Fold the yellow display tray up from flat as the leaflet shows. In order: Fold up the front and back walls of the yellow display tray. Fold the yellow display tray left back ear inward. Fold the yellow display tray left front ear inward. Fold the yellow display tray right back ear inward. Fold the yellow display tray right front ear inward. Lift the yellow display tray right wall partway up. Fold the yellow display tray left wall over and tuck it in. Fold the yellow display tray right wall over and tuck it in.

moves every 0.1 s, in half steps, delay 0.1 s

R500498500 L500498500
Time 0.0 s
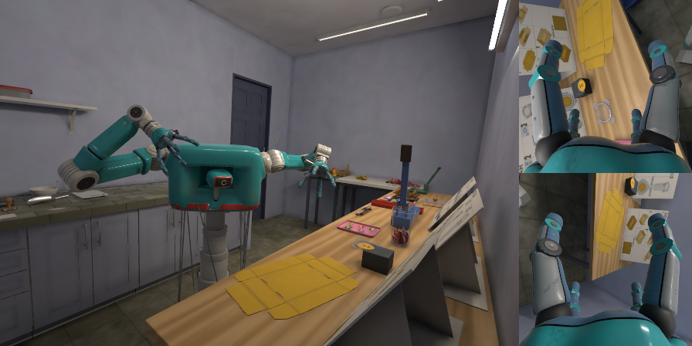C507 R434518468576563481511459409126t500427623i572500623m500572623r428500623e347537463 L568544509475565428411513543126t500573623i573500623m500427623r427500623e574528616

R500492502e488488505 L500492502e505518495
R500480502e474464514 L500480502e512544482
R500464502e466442521 L501466502e517550471
R501452502e468428521 L502454500e517536465
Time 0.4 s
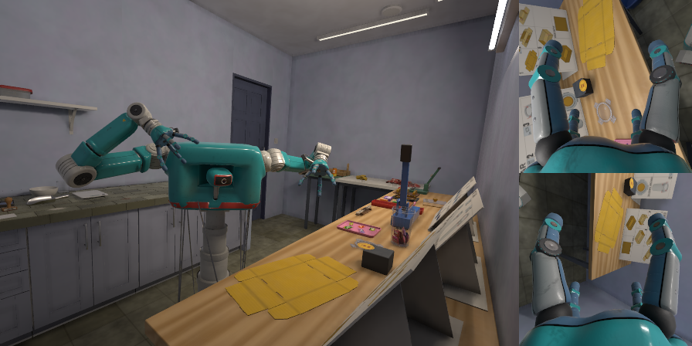C507 R434514469575563481511459409126t500427623i572500623m500572623r428500623e343529465 L568540509475565428411513543126t500573623i573500623m500427623r427500623e576535613

R500444502e473422518 L502444500e518520461
R500444500e478426515 L500442500e517508463
R500448500e482436514 L500448500e512498468
R500454500e485442513 L502454500500498498500e509494473
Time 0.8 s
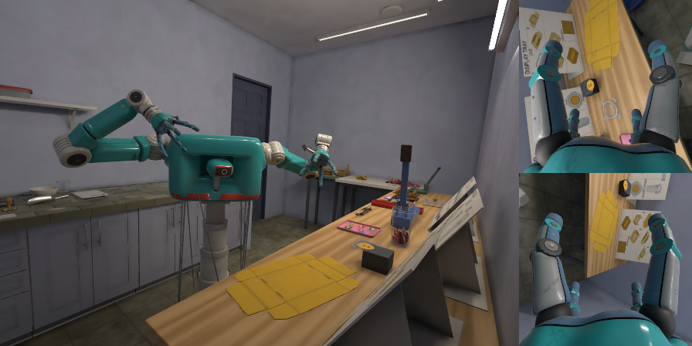C507 R434501469575563481512459409126t500427623i572500623m500572623r428500623e338513469 L568528509474565428411512543126t500573623i573500623m500427623r427500623e580537604

R500458500e487446513 L500456502e507494473
R500458500e487446513 L500458502500500500500e505496470
R500466500e484452515 L500468500e499502469
R500482500e484466515 L500482500e497514470
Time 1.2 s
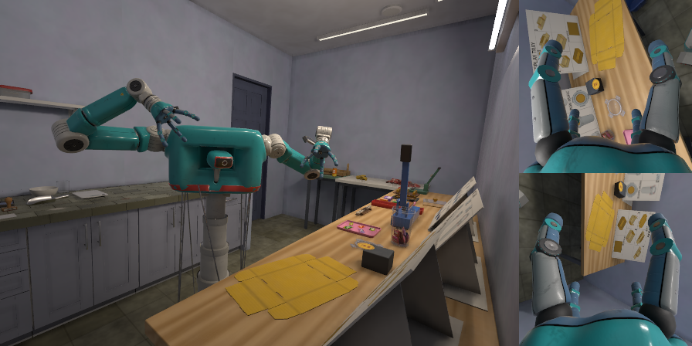C507 R434494468575563481512459409126t500427623i572500623m500572623r428500623e335501472 L568521509475565428411513543126t500573623i573500623m500427623r427500623e581536598

L500492500e499516477
hold
hold
hold
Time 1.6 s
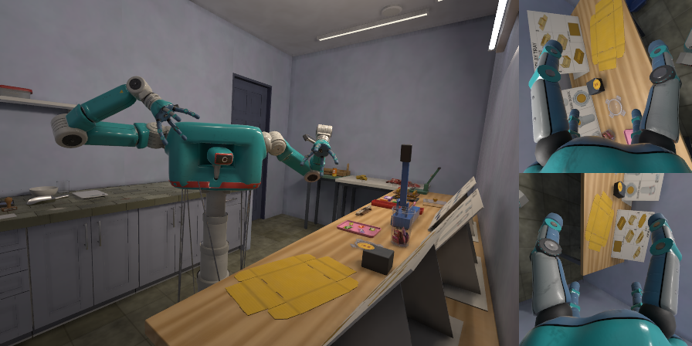C507 R434494468575563481512459409126t500427623i572500623m500572623r428500623e334499473 L568520509475565428411513543126t500573623i573500623m500427623r427500623e581539595

hold
Lt500493503i496500502m500504502r504500502
Lt500469509i483500506m500517506r517500506
Lt500442506i464500509m500536509r536500509
Lt500424491i455500506m500545506r545500506
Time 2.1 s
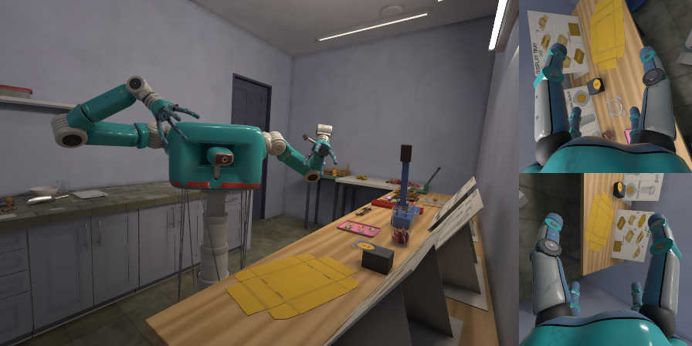C507 R434494468575563481512459409126t500427623i572500623m500572623r428500623e334499473 L568520509475565428411513543089t500544632i559500629m500441629r441500629e581538595

Lt500434480i459500502m500541502r541500502
hold
Li493500500m500507500r507500500
Lt500496497i498500499r502500499
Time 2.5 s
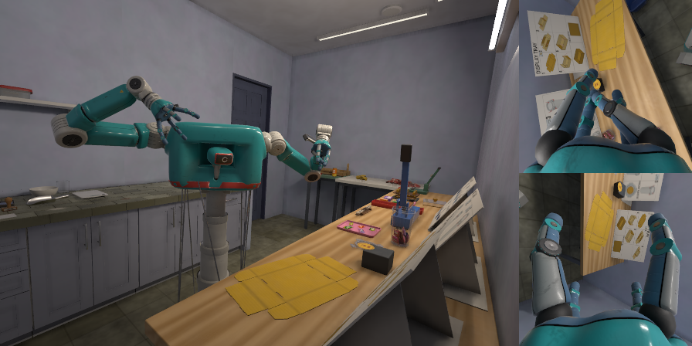C507 R434494468575563481512459409126t500427623i572500623m500572623r428500623e334499473 L568520509475565428411513543000t500482615i521500631m500475632r479500631e581538595

Lt500501500i495500493m500508492r505500493
Lt500508504i493500478m500514477r507500478
Lt500515507i498500465m500507463r502500465
Lt500515508i504500469m500502467r496500469
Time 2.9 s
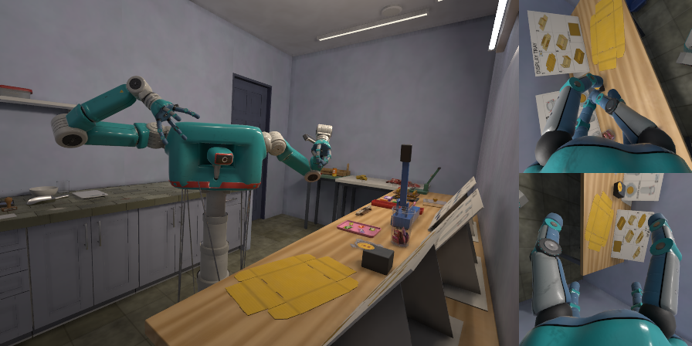C507 R434494468575563481512459409126t500427623i572500623m500572623r428500623e334499473 L568520509475565428411513543000t500485615i511500611m500478619r489500611e581538595

Lt500513507i508500481m500503475r492500481
Lt500506502m500498488
Lt500503501i503500497r497500497
hold
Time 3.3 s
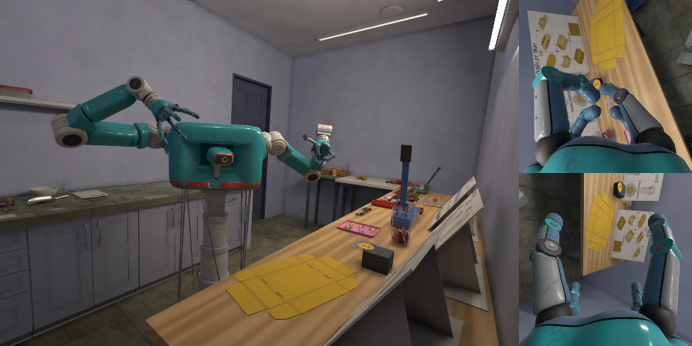C507 R434494468575563481512459409126t500427623i572500623m500572623r428500623e334499473 L568520509475565428411513543005t500499623i519500592m500481591r481500592e581538595

Rt500506503i497500502m500497502r503500502
Rt500526508i483500506m500483506r517500506
Rt500554507i464500509m500464509r536500509
Rt500573494i455500506m500455506r545500506
Rt500570480i459500502m500459502r541500502
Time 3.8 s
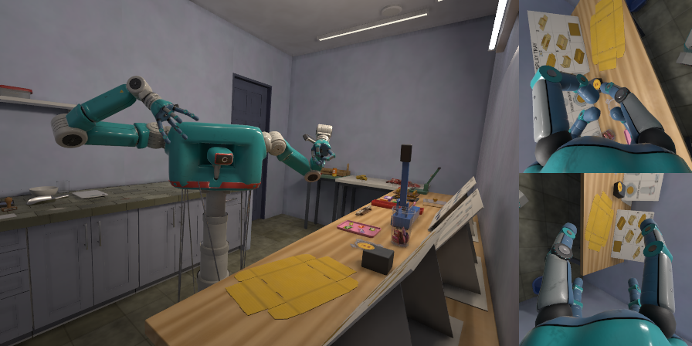C507 R434494468575563481512459409073t500465632i552500631m500552631r448500631e334499473 L568520509475565428411513543005t500500623i519500591m500481591r481500591e581538595

hold
Ri491500499m500491499r509500499
Rt500504497i500500499m500499500r500500499
Rt500499500i496500493m500492492r504500493
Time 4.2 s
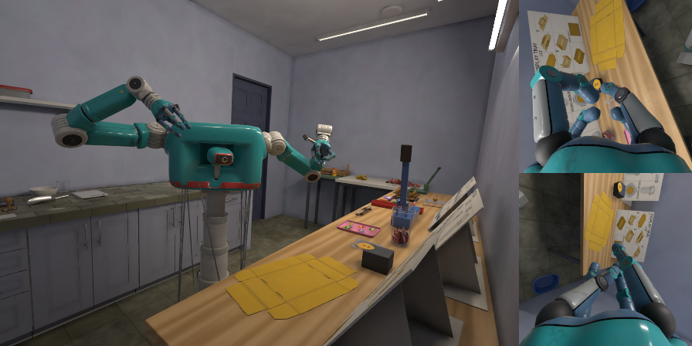C507 R434494468575563481512459409000t500518615i521500631m500525632r479500631e334499473 L568520509475565428411513543005t500500623i519500591m500481591r481500591e581538595

Rt500489506i494500479m500489478r506500479
Rt500484507i499500465m500494464r501500465
Rt500483509i504500468m500498467r496500468
Rt500489506i507500481m500497475r493500481
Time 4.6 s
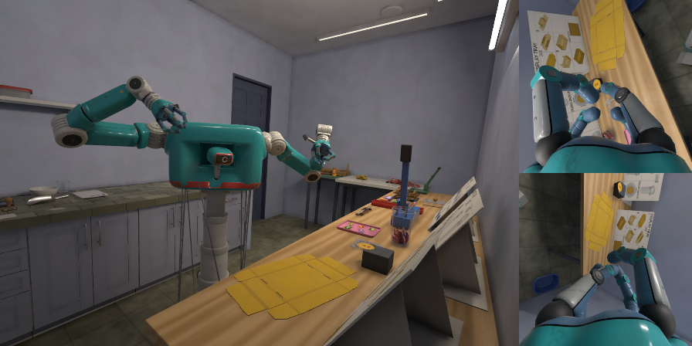C507 R434494468575563481512459409000t500508620i513500605m500518610r487500605e334499473 L568520509475565428411513543005t500500623i519500591m500481591r481500591e581538595

Rt500495502m500502489
Ri503500497m500503495r497500497
hold
Rm500501499 B504500504
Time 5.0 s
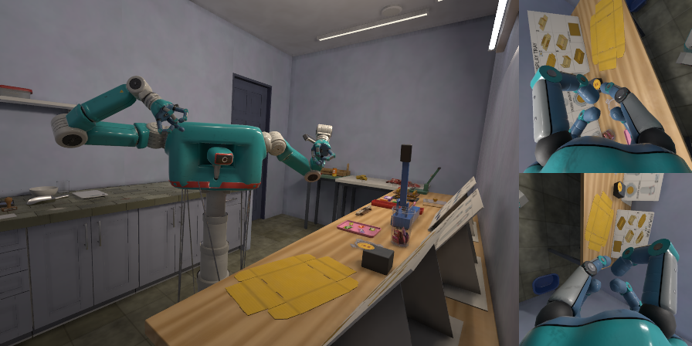C507 R434494468575563481512459409005t500500623i519500592m500519591r481500592e334499473 L568520509475565428411513543005t500500623i519500591m500481591r481500591e581538595

B513500515
B524501532
L503500495e488432567 B536501548
Le485424572 B545501559
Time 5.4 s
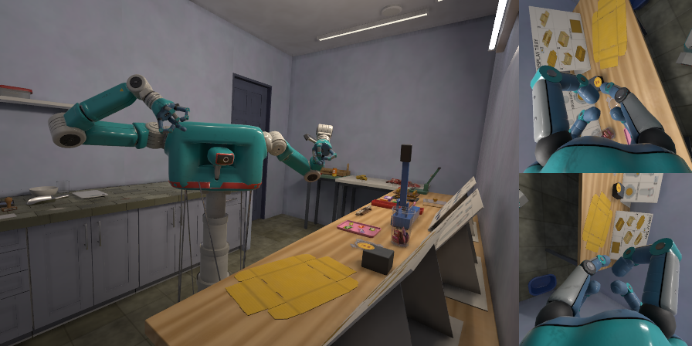C507 R440494460576563486517459410006t500500623i520500591m500519591r480500591e342499454 L572520508479565427408513538005t500500623i519500591m500481591r481500591e578533600

R498496501 Le490464533 B552502570
R502498499 L500498500 B557504574
B557503574
L500498500500498500500e497494505 B554503573
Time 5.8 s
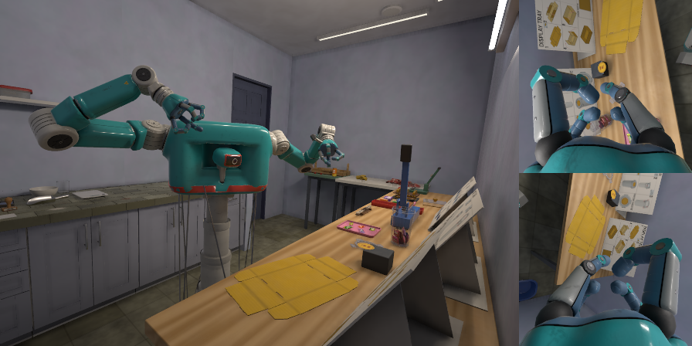C507 R463494436578563500533460415006t500500623i520500591m500519591r480500591e368499410 L583520508493565424403513520005t500500623i519500591m500481591r481500591e568528605

B549505562
L501498502500500500500e506512491 B541507542
Le512526482 B530507525
L498498501e515528481 B517508505
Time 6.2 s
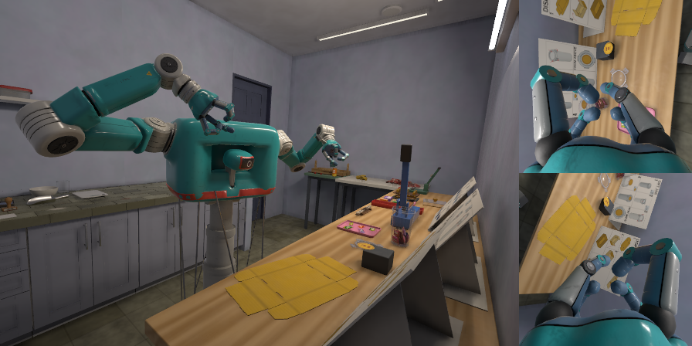C507 R487494419576563517550460424006t500500623i520500591m500519591r480500591e397499378 L590520515509565425401513499005t500500623i519500591m500481591r481500591e558530605

R488494507 L493496502e540568444
R492494508
hold
hold
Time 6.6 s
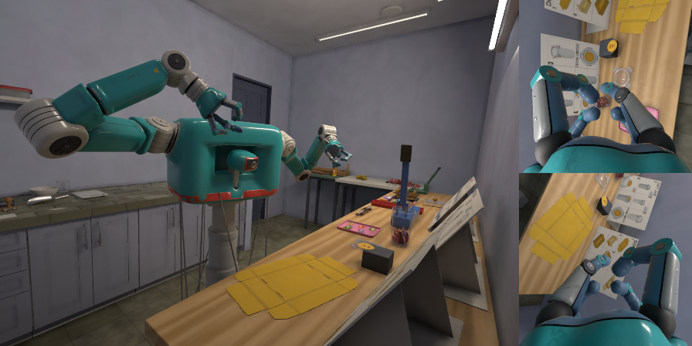C507 R488493417576563516550459423006t500500623i520500591m500519591r480500591e395499378 L592520512508565424401513500005t500500623i519500591m500481591r481500591e566539595

hold
hold
hold
hold
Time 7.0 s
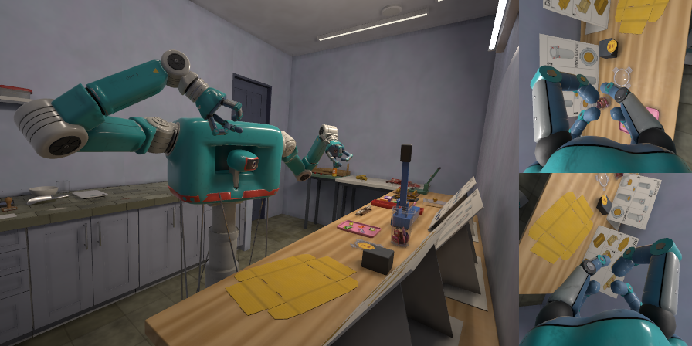C507 R487493417576563515549459423006t500500623i520500591m500519591r480500591e395499378 L592520511508565425401513500005t500500623i519500591m500481591r481500591e566538594

hold
R519492482493500488500 L517504481503498505500 B500500500
R540486462486500474500 L537512457507496512500
R565494433476502461500 L551522424510496519500
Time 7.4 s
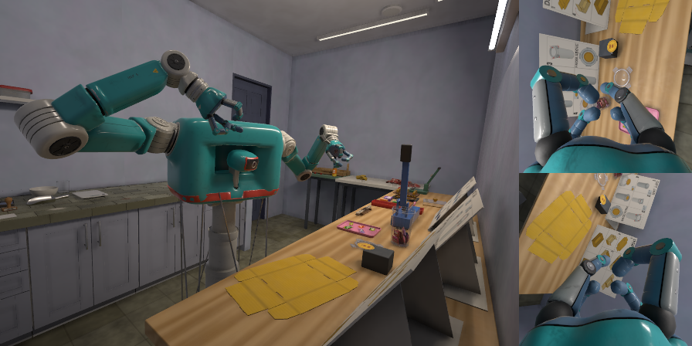C507 R490492414580558513546453425006t500500623i520500591m500519591r480500591e396502378 L594521508507566426400510499005t500500623i519500591m500481591r481500591e572535593

R581506421467502449500 L551528401512494519500
R587530422459502447500 L537532388512494519500
R587556430454502450500 L524534382512494517500
R572580456452502453500 L509534387511494515500
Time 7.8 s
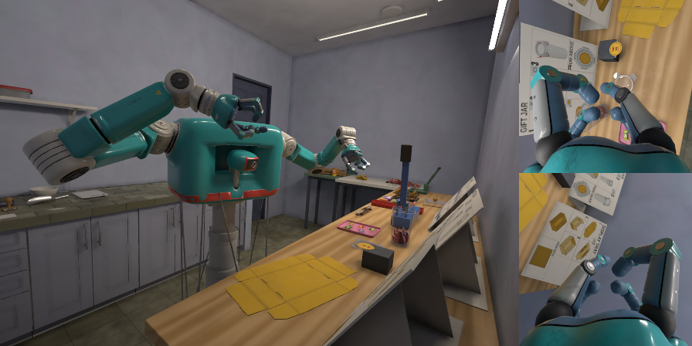C507 R508496398596529502524423440006t500500623i520500591m500519591r480500591e400523381 L603528486499574432400495496005t500500623i519500591m500481591r481500591e591521581

R556596481451504457500 L496532396509494513500
R535598506447502463500 L481532407507494512500
R521594526444502466500 L467536414507494512500e546478421
R507586541441502465500 L454538417507492512500e539520407
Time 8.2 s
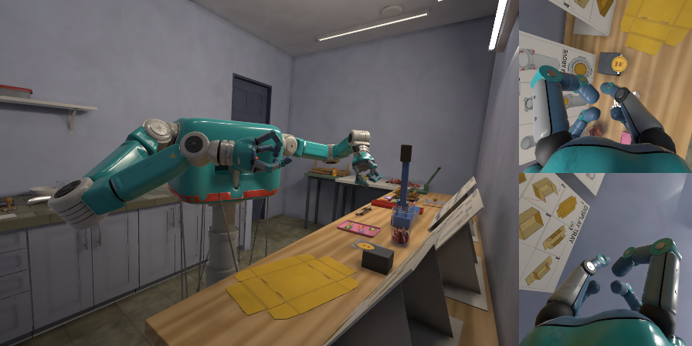C507 R519515396600498496497403474006t500500623i520500591m500519591r480500591e400549394 L602537464494579439401486491005t500500623i519500591m500481591r481500591e603510565

R488570559430500465500 L433542420509492514500
R472548573422498467500 L414546424510494517500
R465524576419496470500 L402548435514492518500
R467510570418494472500 L403548442516490518500
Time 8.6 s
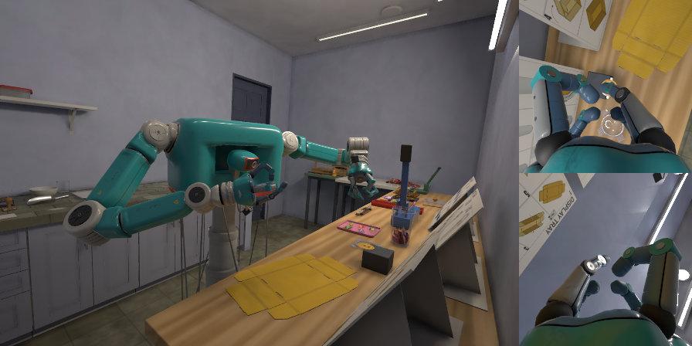C507 R515528410596472505471408526006t500500623i520500591m500519591r480500591e393559407 L586547447488583445404476484005t500500623i519500591m500481591r481500591e608521542

R473506561417492476500 L408550439518490519500
R483510552416490480500 L420552429520488521500
R502524533418488482500 L443554412522488520500
R516538520419488485500 L461556398522488520500
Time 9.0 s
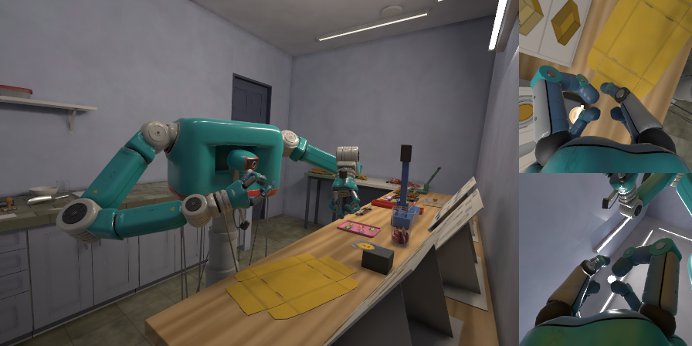C507 R511532424588467535453453574006t500500623i520500591m500519591r480500591e392555402 L566561430478588459411465470005t500500623i519500591m500481591r481500591e604532516

R521544513421486487500 L466558393521488517500
R520544511422484489500 L468560395519490515500
R520544509424482492500 L467564397517490514500e434520398
R520542509423480494500 L470568404514492512500
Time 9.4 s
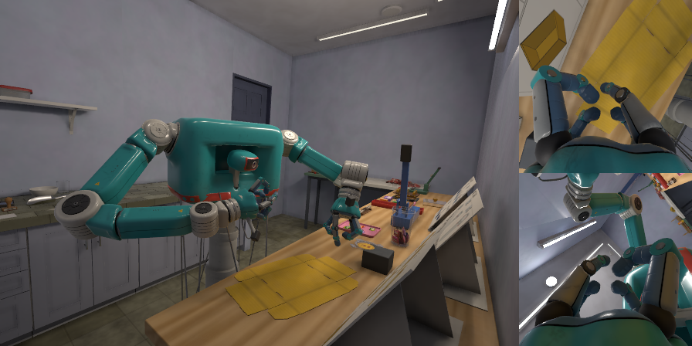C507 R514542426581484557442499582006t500500623i520500591m500519591r480500591e400546392 L559573410471591470418460459005t500500623i519500591m500481591r481500591e592537492

R519542509425478496500 L475568418510494509500
R517540508429478497500 L481560434505496503500
R516540510430476500500 L488546454501498502500
R517540508430476502500 L492532473500498502500
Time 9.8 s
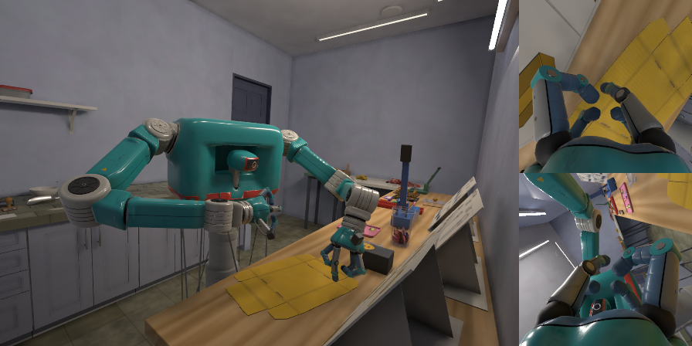C507 R518553428570517570431542559006t500500623i520500591m500519591r480500591e411532383 L553588393468591476422460453005t500500623i519500591m500481591r481500591e579537477

R517540508432474502500 L497514489500498500500
R517542508431472504500
R517548508433472506500
R519552507435474507500
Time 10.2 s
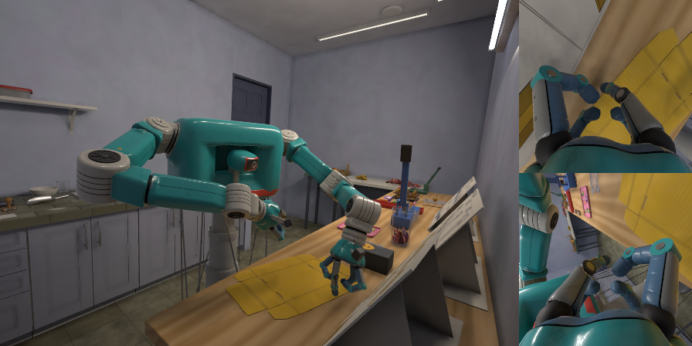C507 R521564429555554564422561516006t500500623i520500591m500519591r480500591e426515378 L553591391467591476422460452005t500500623i519500591m500481591r481500591e577537476

R519554507434472509500
R519558505436472509500
R521570505444476509500
R521574505453480507500
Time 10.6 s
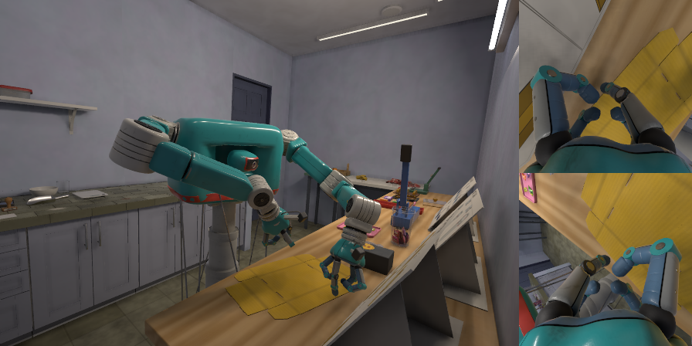C507 R525578429540582541420553471006t500500623i520500591m500519591r480500591e447503381 L553591391467591476422460452005t500500623i519500591m500481591r481500591e577537476

R517562504466486506500
R512542503478492505500
R504518501489496503500
hold
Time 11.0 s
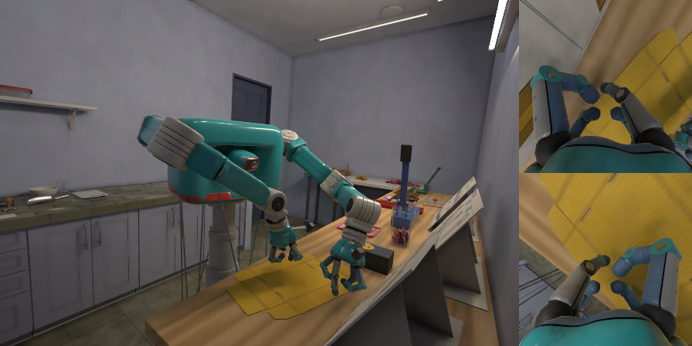C507 R528591429532591525422541452006t500500623i520500591m500519591r480500591e457504386 L553591391467591476422460452005t500500623i519500591m500481591r481500591e577537476

R500498502
hold
hold
hold
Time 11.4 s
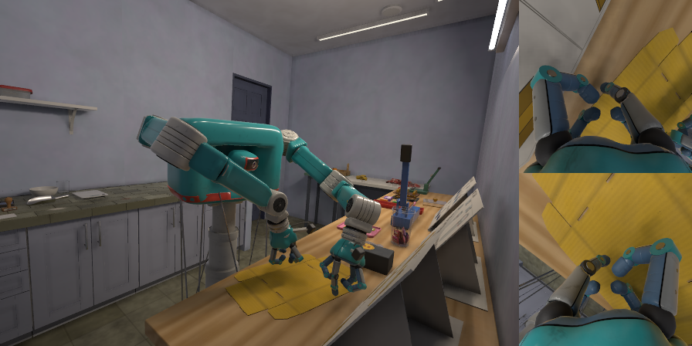C507 R528591429532591524422540452006t500500623i520500591m500519591r480500591e457504386 L553591391467591476422460452005t500500623i519500591m500481591r481500591e577537476

R497494503 L500496502
L500494502
hold
hold
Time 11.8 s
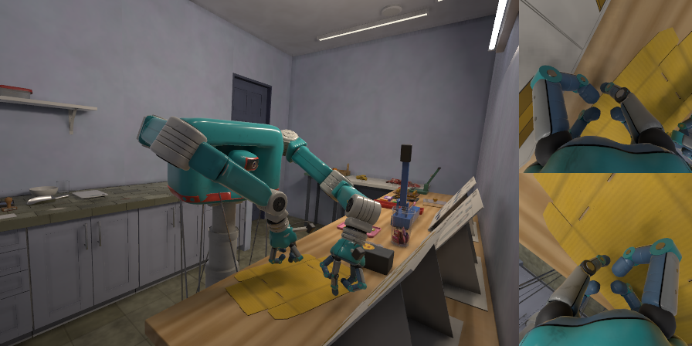C507 R528591429532591524422540452006t500500623i520500591m500519591r480500591e457503386 L553591391467591476422460452005t500500623i519500591m500481591r481500591e577537476

hold
R487520511 L487522509
R475542517 L480544516
R481542512 L483544512
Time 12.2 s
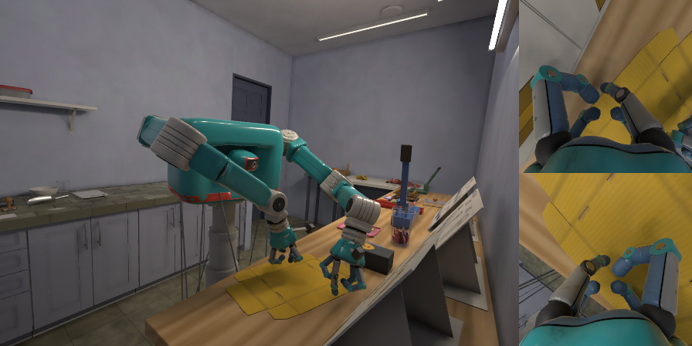C507 R527594430532591524422540452006t500500623i520500591m500519591r480500591e457506386 L551595392467591476422460452005t500500623i519500591m500481591r481500591e576540477

R493530504 L492530506
R500518500 L497520503
R499518498 L501522504
Lt500502501
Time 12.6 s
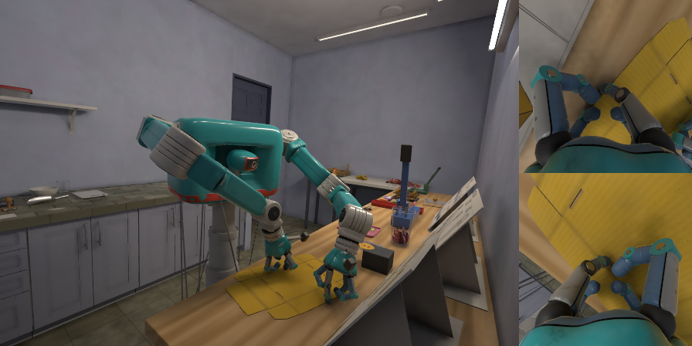C507 R525598431534591525423542452005t500501622i520500591m500519591r480500591e456509387 L550599393467591475422459453004t500498622i519500591m500481591r481500591e575541477

R497518497
Rt500497502 L503522505t500503502
Lt500503502
L502520507
